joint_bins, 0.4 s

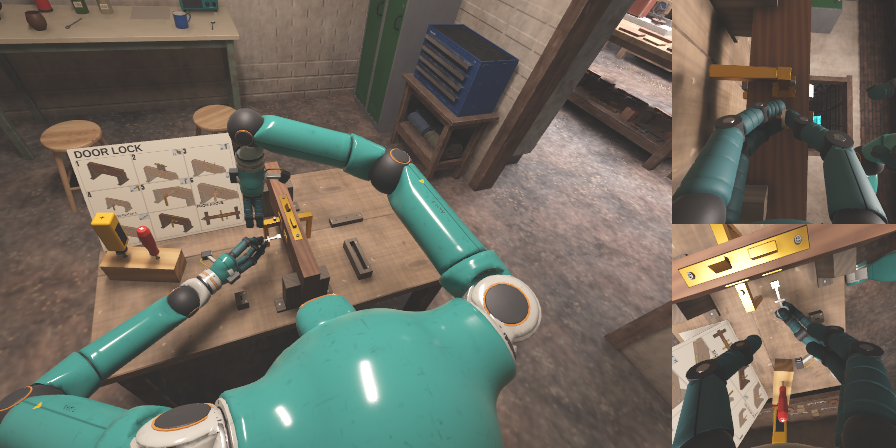R joints 103 22 -65 68 93 -100 -97, 486 47 261, -1 1 -100, -96 27 1, 50, tips 0 -34 146, 12 33 147, -12 33 146. L joints 43 57 -62 105 -139 -17 17, 481 48 144, 48 -88 0, 0 0 100, 0, tips 0 7 145, 12 -7 146, -12 -6 147. Torso joints 484. Base. Camera -62 145 856, 57 -34 -75, -40 -91 11

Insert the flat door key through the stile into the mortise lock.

128 128 128 128 128 128 128 101 128 128 128 128 128 128 128 128 128 136 130 125 134 130 145 129 0 128 128 128 128 128 128 128 128 128 128 128 128 128
